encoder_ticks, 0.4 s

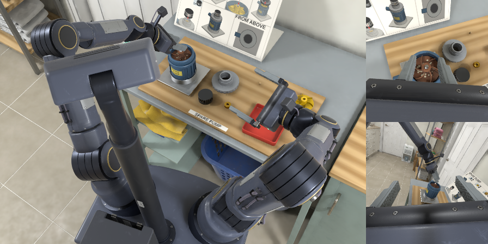R joints 19 -9 -7 132 69 79 25, 331 -140 362, 37 92 -7, 85 -31 42, 110. L joints 10 30 8 98 25 21 110, 599 169 189, 56 -44 -70, -62 -79 0, 42. Torso joints 567. Camera -342 -284 1244, 50 26 -83, 35 -93 -8
2268,1947,1969,3551,2831,2949,2337,110,2163,2384,2136,3161,2338,2288,3296,42,567

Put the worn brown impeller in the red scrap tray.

2268,1947,1969,3551,2831,2949,2337,110,2162,2386,2136,3163,2338,2284,3296,42,567
